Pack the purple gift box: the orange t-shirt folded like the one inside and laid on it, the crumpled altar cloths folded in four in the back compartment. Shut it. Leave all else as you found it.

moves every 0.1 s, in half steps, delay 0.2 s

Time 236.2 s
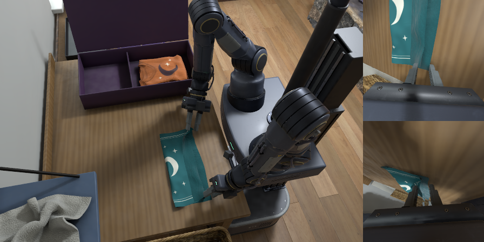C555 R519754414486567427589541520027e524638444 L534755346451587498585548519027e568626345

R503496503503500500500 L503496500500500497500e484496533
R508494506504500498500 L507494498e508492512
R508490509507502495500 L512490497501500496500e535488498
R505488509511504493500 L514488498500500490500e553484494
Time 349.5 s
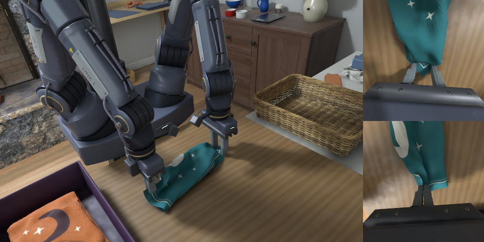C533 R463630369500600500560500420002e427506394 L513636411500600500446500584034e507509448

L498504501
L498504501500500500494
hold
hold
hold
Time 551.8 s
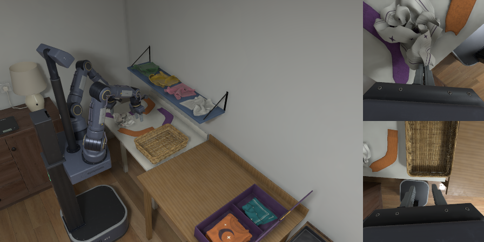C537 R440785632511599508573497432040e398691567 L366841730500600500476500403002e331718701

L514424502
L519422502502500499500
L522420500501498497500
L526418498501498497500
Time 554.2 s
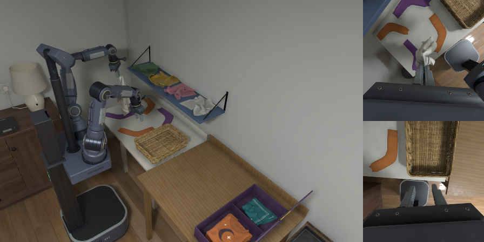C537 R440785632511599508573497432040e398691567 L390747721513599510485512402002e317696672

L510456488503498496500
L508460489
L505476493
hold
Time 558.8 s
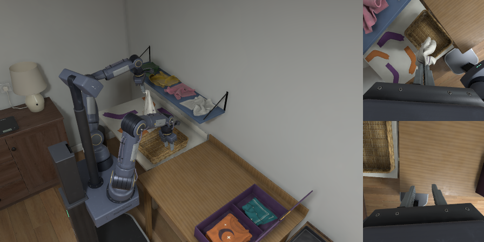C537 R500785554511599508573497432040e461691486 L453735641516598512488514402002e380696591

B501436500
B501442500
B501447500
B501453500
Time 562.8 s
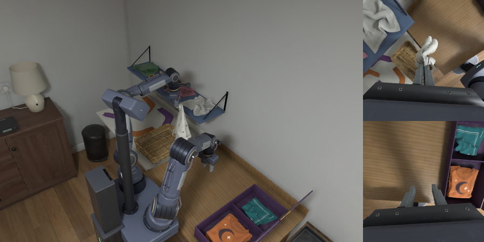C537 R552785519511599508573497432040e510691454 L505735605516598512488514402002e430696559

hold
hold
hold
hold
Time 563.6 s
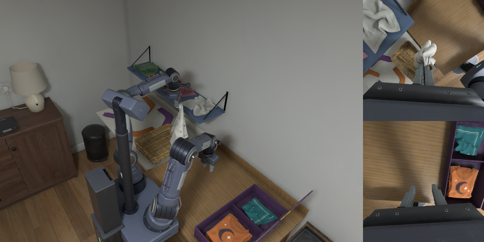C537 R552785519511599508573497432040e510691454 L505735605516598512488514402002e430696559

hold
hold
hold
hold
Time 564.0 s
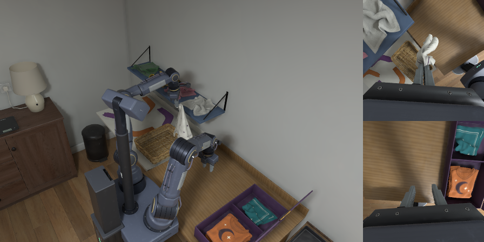C537 R552785519511599508573497432040e510691454 L505735605516598512488514402002e430696559

hold
hold
hold
hold
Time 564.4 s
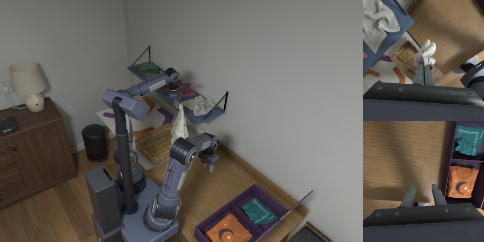C537 R552785519511599508573497432040e510691454 L505735605516598512488514402002e430696559

hold
hold
hold
hold
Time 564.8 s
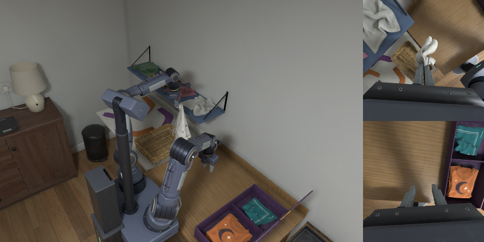C537 R552785519511599508573497432040e510691454 L505735605516598512488514402002e430696559

hold
hold
hold
hold
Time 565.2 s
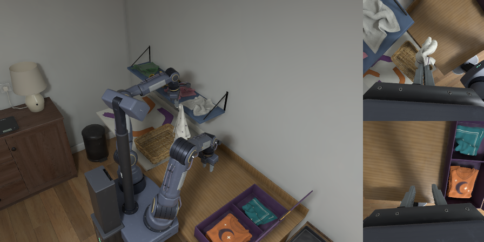C537 R552785519511599508573497432040e510691454 L505735605516598512488514402002e430696559

hold
hold
hold
hold
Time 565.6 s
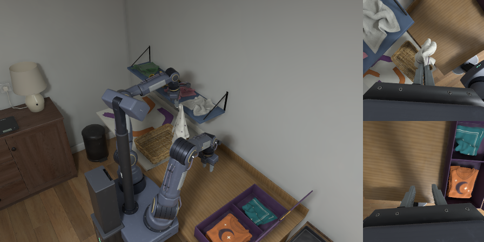C537 R552785519511599508573497432040e510691454 L505735605516598512488514402002e430696559

hold
hold
hold
hold
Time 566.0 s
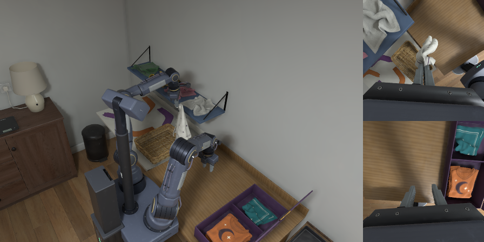C537 R552785519511599508573497432040e510691454 L505735605516598512488514402002e430696559

hold
hold
hold
hold
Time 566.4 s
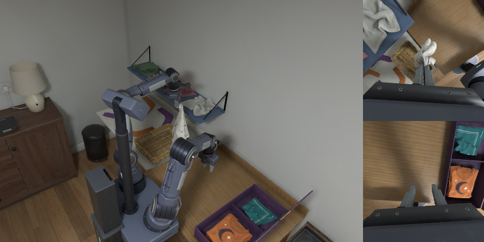C537 R552785519511599508573497432040e510691454 L505735605516598512488514402002e430696559

hold
hold
hold
hold
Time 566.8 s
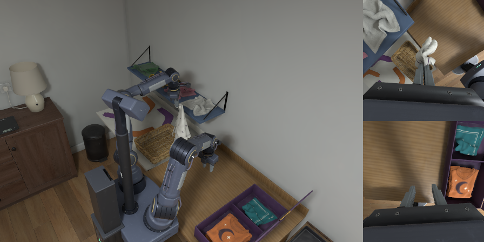C537 R552785519511599508573497432040e510691454 L505735605516598512488514402002e430696559

hold
hold
hold
hold
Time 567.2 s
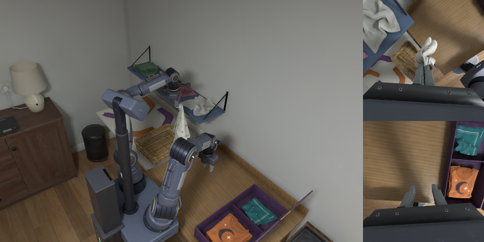C537 R552785519511599508573497432040e510691454 L505735605516598512488514402002e430696559

hold
hold
hold
hold
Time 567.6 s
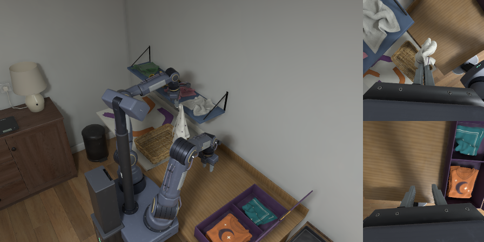C537 R552785519511599508573497432040e510691454 L505735605516598512488514402002e430696559

hold
hold
R497500499505498497500 L504498494
R496500500509496496500 L507500492
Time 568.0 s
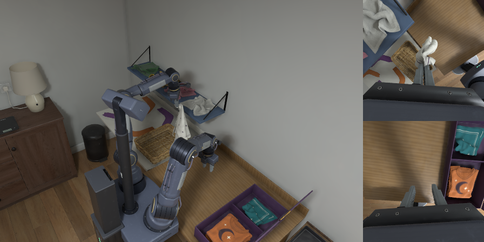C537 R552785519511599508573497432040e510691454 L505735605516598512488514402002e430696559

R496502500512494492500 L513500489
R495502503513494491500 L513502489
R493502504515492490500 L514502488
R494502505515492490497 L517502489
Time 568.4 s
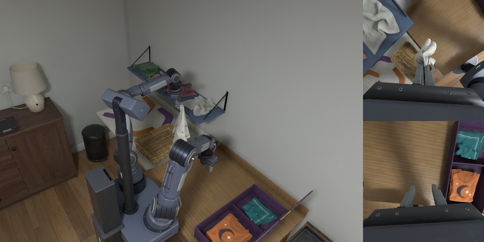C537 R551786520515598516575499434040e510691450 L508735604516598512488514402002e432696559

R494504505515492490500 L519502488
R492504506518492491500 L519502488
R488504508520490490500 L518500487
R489504510521490487500 L520502486
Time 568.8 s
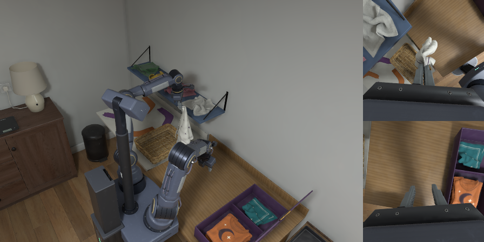C537 R550786522521594528579501439037e509690445 L511736602516598512488514402002e434696560

R490506512521490487500 L520504486
R490506512521490487500 L522504487
R488506513521490487500 L521502485
R487506513522490487497 L523502484
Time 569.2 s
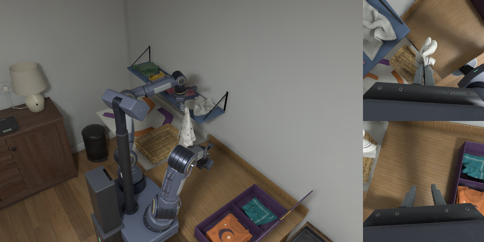C537 R548788524526587543584502445037e509690441 L516737600516598512488514402002e437697561

R486508516522490487497 L523504484
R486508516522488487500 L523504484
R485508519522488487500 L522502487
R485508519524488486500 L522502487
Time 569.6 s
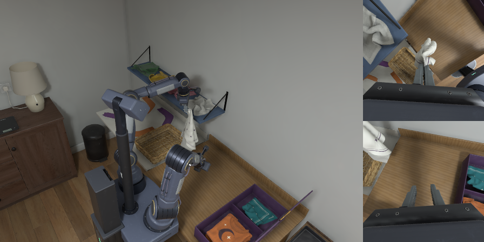C537 R546790528530576558588502452034e505690443 L521738597516598512488514402002e440697561

R485508519524488486500 L524504486
R486506521525490487500 L523504484
R487506522525490492500 L523504484
R488508526526488494500 L523502484
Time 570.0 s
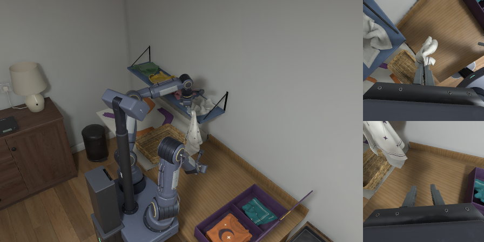C537 R543792532531562572592501460034e497690457 L526739594516598512488514402002e444698562

R487508529526488494500 L524502486
R489508532527488491500 L524504486
R488508533525490492500 L521504485
R490508534524490495500e514544591 L521502485
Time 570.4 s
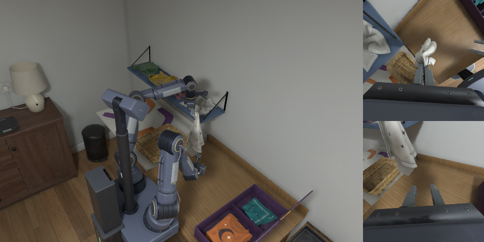C537 R541794539528546585595502468034e498695475 L532740591516598512488514402002e449699562

R490508534524490495500e516548586 L520502486
R489510537523490493500 L520502486
R491508536523490493500 L520504486
R492506533521490494500 L518502487
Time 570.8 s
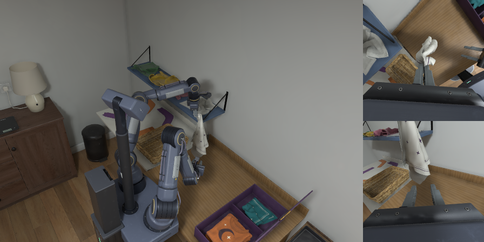C537 R539796546523530593597502475034e501704492 L536741589516598512488514402002e453700562

R492508533520490495500 L516502487
R491508531518492496500 L517502489
R493508530518492496500 L515500490
R494506528516494496500 L514500488
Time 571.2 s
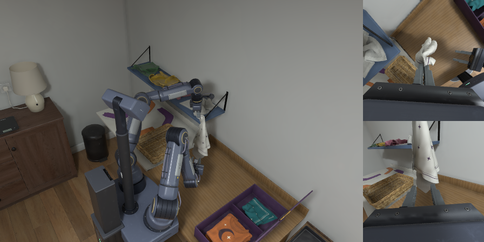C537 R537798554518515597598501482034e505714503 L540742587516598512488514402002e456701562

R495506525513494496500 L513500489
R493504521512494496500e504532525 L509502491
R496502513508496498500 L504500494
R497500504
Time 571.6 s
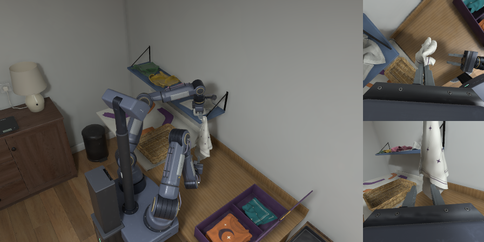C537 R536800559514505599599500486034e508721509 L543742585516598512488514402002e459701561

hold
L501498497
hold
hold
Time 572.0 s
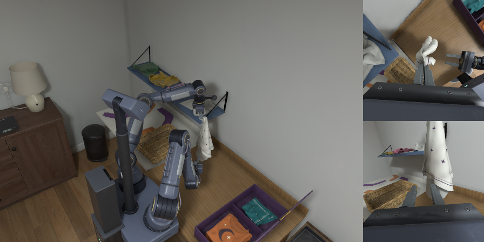C537 R536800560513504599599500487034e508723510 L543742585516598512488514402002e459702561

hold
hold
hold
hold
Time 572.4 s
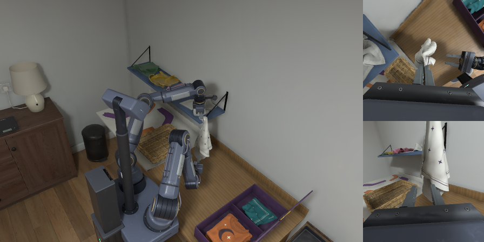C537 R536800560513504599599500487034e508723510 L543742585516598512488514402002e459702561

hold
hold
hold
hold
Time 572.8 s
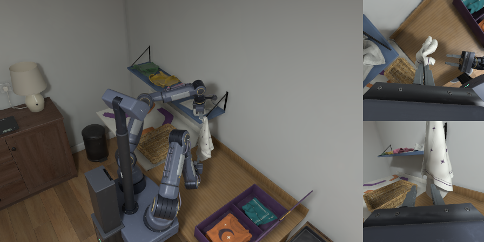C537 R536800560513504599599500487034e508723510 L543742585516598512488514402002e459702561

hold
hold
hold
hold
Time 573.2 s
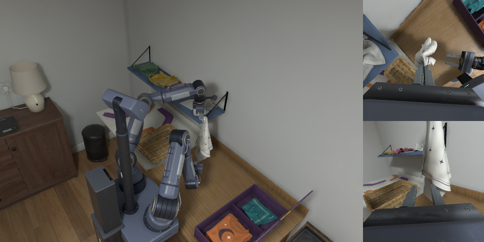C537 R536800560513504599599500487034e508723510 L543742585516598512488514402002e459702561

hold
hold
hold
hold
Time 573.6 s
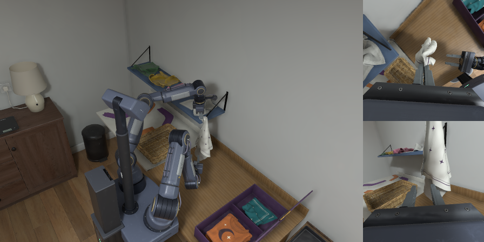C537 R536800560513504599599500487034e508723510 L543742585516598512488514402002e459702561

hold
hold
hold
hold
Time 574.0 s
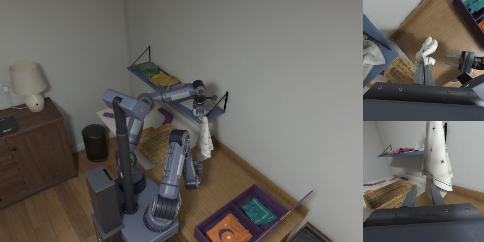C537 R536800560513504599599500487034e508723510 L543742585516598512488514402002e459702561

hold
hold
hold
R499498507
